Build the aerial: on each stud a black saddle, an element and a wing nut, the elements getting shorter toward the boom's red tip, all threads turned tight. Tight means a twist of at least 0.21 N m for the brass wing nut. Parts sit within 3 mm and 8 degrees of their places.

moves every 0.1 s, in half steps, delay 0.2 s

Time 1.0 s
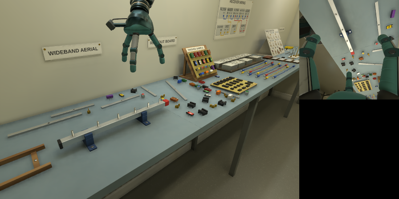C526 R492534396500600500518500598148t500416653i573542653m427542653e526456358

hold
B504500498
B515500492
B530500485
B544499477
R507506514 B554499472
B561498469
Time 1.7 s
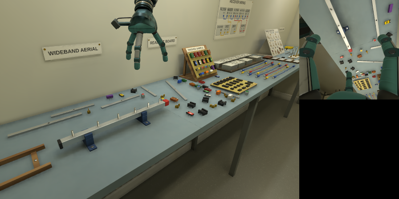C526 R495533401500600501520499598148t500416653i573542653m427542653e529456364

R504502506 B563498469
B561498469
B554499474
B544499478
B531499483
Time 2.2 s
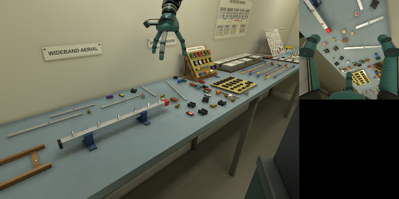C526 R519534440500600500531500595148t500416653i573542653m427542653e547456397

R496498494 B517500490
R495496491
hold
hold
hold
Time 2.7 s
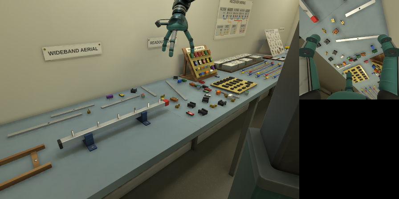C526 R531534456499600499535501593148t500416653i573542653m427542653e557456412

hold
hold
R500502504t500506500i495497500m505497500
R495500506502502501500t500512500i490494500m510494500e503546493
R485496522511508505500t500511500i490494500m510494500e504568491
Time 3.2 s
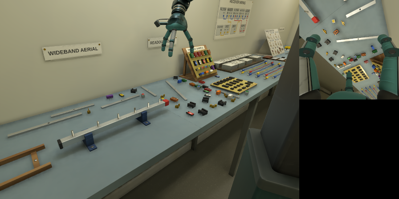C526 R530534455500600500535500594148t500416653i572542653m427542653e557456412

R479494541520516509500t500509500i491495500m509495500e507572485
R480494544524522511500t500506500i491495500m509495500
R481498535521524512500t500505500i491495500m509495500
R485498522515526511500t500505500i491495500m509495500
R492502507509530513500t500507500i491495500m509495500
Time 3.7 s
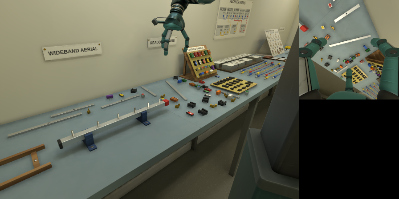C526 R526533463495599513547491588116t500432653i557533653m443533653e558471409

R503514484501534512500t500508500i490494500m510494500
R514526465495538511500t500508500i490494500m510494500
R524532454491540509500t500508500i490494500m510494500
R527536451491540509500t500508500i490494500m510494500
R529536447490538507500t500508500i489494500m511494500
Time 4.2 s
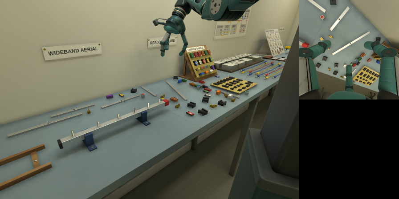C526 R526536460490598519572494570087t500443653i543525653m457525653e563490402

R532538444489538506500t500510500i489494500m511494500
R534538445489538504500t500512500i495497500m505497500
R534540445492536503500t500512500i495497500m505497500
R536542446493534501500t500513500
R536542446491534500500t500503499i494497499m506497499
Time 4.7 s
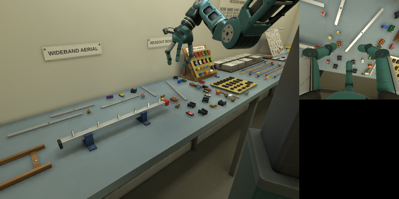C526 R534546446490599513591503541056t500459653i529517653m471517653e570510387

R535542448491534500500t500505498i490494497m510494497
R535542448494536499500t500502499i498499499m502499499
R536542446494536499500t500507499i496498498m504498498
R534542445493536497500t500502501i505503501m495503501
R532544446493534497500t500500501
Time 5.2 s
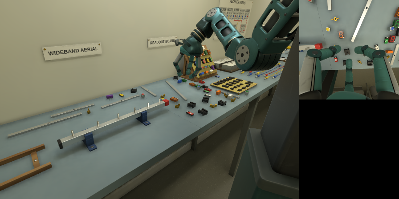C526 R544557432494599509599505510038t500469652i522513651m478513651e576522370

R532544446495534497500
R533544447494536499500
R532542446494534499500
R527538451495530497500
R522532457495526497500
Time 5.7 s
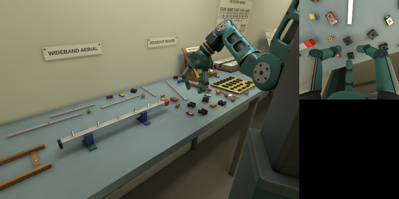C526 R552568418497600505597504478043t500470652i526515652m474515652e581529351

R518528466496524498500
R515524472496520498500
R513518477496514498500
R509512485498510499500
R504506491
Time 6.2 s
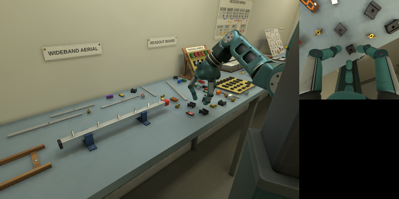C526 R557576408499600501591501458043t500470652i526515652m474515652e584532337

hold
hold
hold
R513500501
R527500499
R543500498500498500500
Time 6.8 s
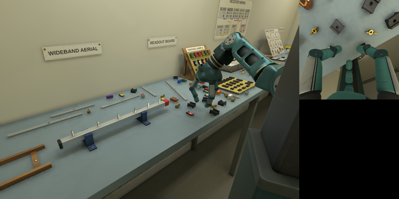C526 R558577406499600500589501455043t500470652i526515652m474515652e584532334

R552500498
R545500499499496497500
R531500499
hold
R504500500500500500500
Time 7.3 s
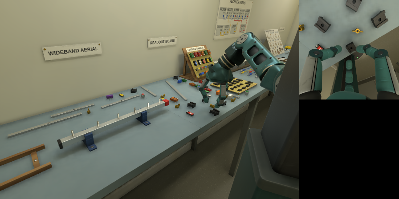C526 R569577406500600500590500457043t500470652i526515652m474515652e584532333

hold
hold
R500514496
R501530494500498500500
R501538494
R501538498
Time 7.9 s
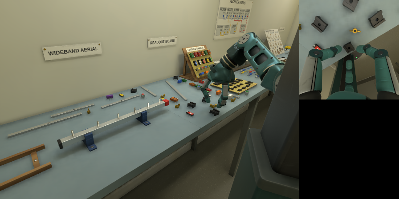C526 R570578405500600500590500457043t500470652i526515652m474515652e585532333

R500532500
R500522500
R500514500
R500508500
hold
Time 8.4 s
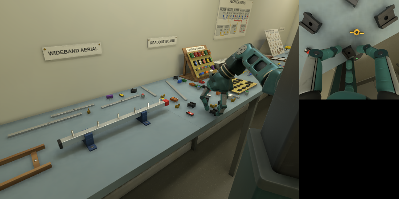C526 R570586405500600500591500458043t500470652i526515652m474515652e584532332

hold
Rt500503500i498499500m502499500
Rt500505500i496498500m504498500
Rt500505500
Rt500505500i496498500m504498500
Rt500504500i496498500m504498500
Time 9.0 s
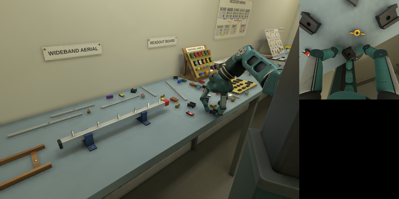C526 R570588405500600500591500458039t500473652i524514652m476514652e584532331

Rt500500499m499500500
Rt500503499i498499499m503498499
Rt500507497i494496497m509495496
Rt500511496i489494495m514492494
Ri490494495m514492494
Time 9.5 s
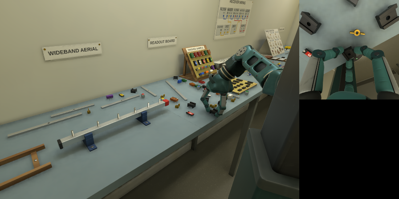C526 R570587405500600500591500458032t500476652i520511652m477513652e584532331

Rt500508497i494496497m511494495
R500494500t500507497i497498498m509495496
R500486500
R500474500
R500466500
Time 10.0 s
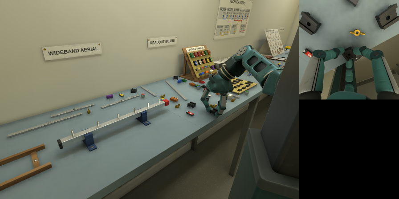C526 R570587405500600500591500458028t500477652i517510651m479512652e584532331

R500460500
R500458500
R500472500
R500488500
hold
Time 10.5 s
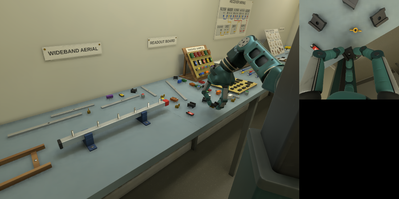C526 R570578405500600500591500458028t500477652i518510650m479512652e585532332

hold
R484496501500498500500
R464490501
R438482500500496500500
R419478500500496500500
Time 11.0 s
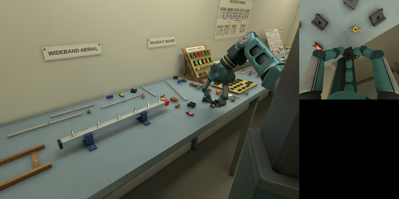C526 R569577405500600500591500458028t500477652i518510650m479512652e584532333

R402474501500494500500
R394470501499494502500
R387468501499494502500i495498498m510494495
R385470500497494503500t500508497i494497498m511493495
R385478500497494503500t500507498i496498499m509494496
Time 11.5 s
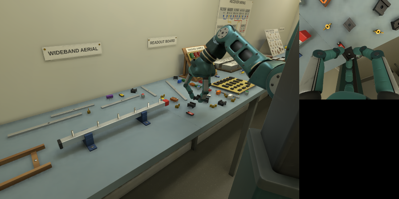C526 R548571405500600500593500462028t500477652i518510650m479512652e582532338

R387488501497494503500t500508497i495497498m510493495
R401498500497494501500t500509496i493496497m511492494
R419504500497496501500t500511496i492496497m513491494
R447508500499496502500m512492494
R470510499t500510496m512491494
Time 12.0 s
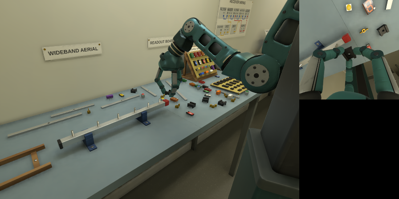C526 R521566405500600497594499467028t500477652i518510651m479512652e571529350

R487506499t500507497i497498498m508494496
Rm508494496
R502500501m508494496
Rm509493496
R500502500i496498499m509493496
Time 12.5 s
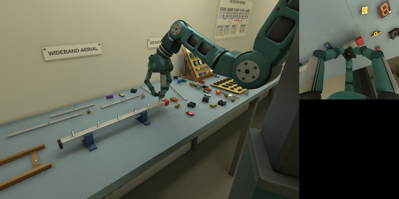C526 R511568405500600497595499469028t500477652i517510651m479512652e568528352

R500506500504500502500m509493496
R503510499505500503500m508493496
R503514499m508493496
R500516500m508493496
R500516500m508493496
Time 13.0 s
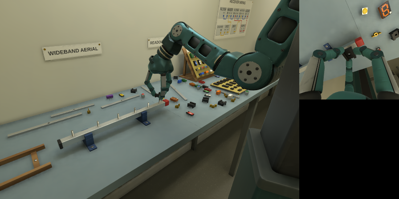C526 R511569405499600499595501469028t500477652i518510651m479512652e569528351

R500512500m508493496
R500508500m508493496
Rm508493496
Rm508493496
Rm508493496
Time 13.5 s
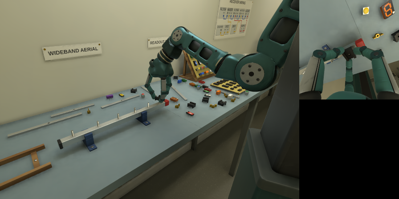C526 R511573405498600499595501469028t500477652i518510651m479512652e569528350

Rm508493496
Rm508493496
R500502500m508493496
R500508500501500498500m508493496
R500516500500500496500m508493496
R500514500500500496500m508493496
R499508502m508493496
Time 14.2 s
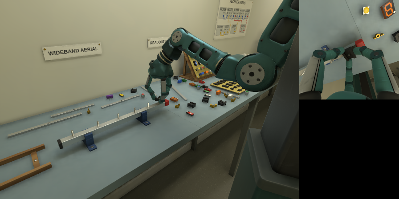C526 R511574405499600499595501469028t500477652i518510651m479512652e569528350

R500504500m508493496
R501502498m508493496
R503504499m508493496
R500504500t500505498i497499499m506494497
Rt500502499i499500499m502498499
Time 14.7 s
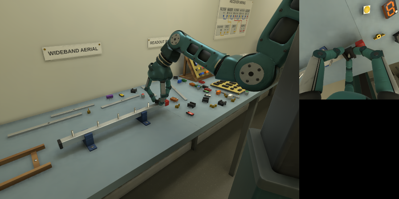C526 R511576405501600499595499469028t500477652i518510651m479512652e569528350

Rt500499500i501500500m499500500
Rt500499500i501501500m499501500
Rt500498500i502501501m499501500
Rt500498500i503502501m498501500
Rt500496500i505503501m497502500
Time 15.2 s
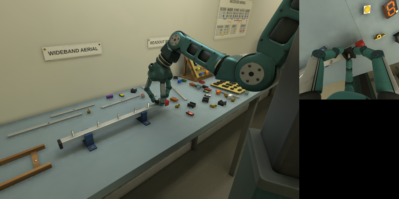C526 R511576405501600499595499469031t500475652i518510651m477513652e569528350

Rt500497500i506503501m498501500
Ri506503501m500500499
Rm501500500
Ri505503501
hold
Ri505503501
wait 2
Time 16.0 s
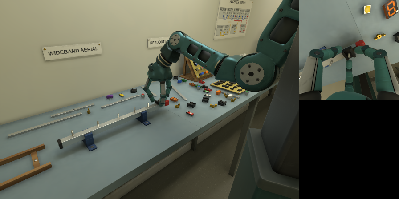C526 R511576405501600499595499469038t500471652i522513650m475514652e569528350

R502488501i505503502
R504474502i504502502
R509458504500496500500
R522454510500488500500t500499500i499500500
R549466523500474500500m499500500
R577484533500462500500i499500500
R590500539499458502500
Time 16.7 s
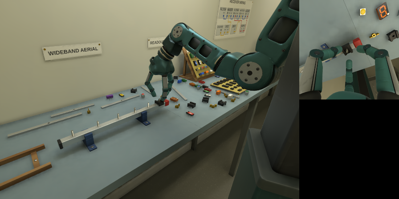C526 R512570406501600500596499471042t500471652i526515652m475514652e569528351

R592512540499456502500
R588526539500456500500
R583536536500460500500
R572540531500464500500
R561534526501470498500
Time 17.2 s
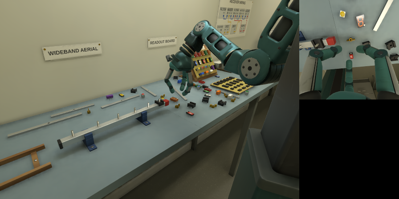C526 R535569415499600500600501508042t500470652i526515652m475515652e575527357

R544524520501478498500
R529516513501486498500
R515508507
R504502500500498500500
hold
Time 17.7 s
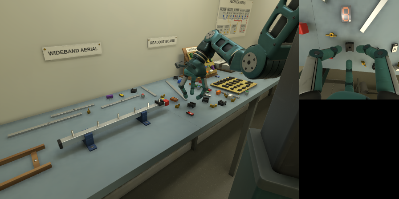C526 R549577421500600500595500532042t500470652i526515652m475515652e578526363

hold
R498516499
R497530497501498498500
R497538497
R499538497
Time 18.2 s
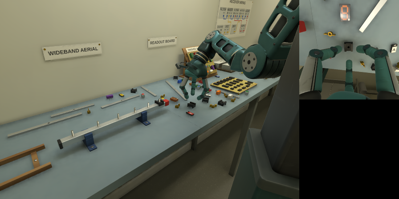C526 R549578421499600500594501533042t500470652i526515652m475515652e578526363

R500532500
R500524500
R500514500
hold
R500502500
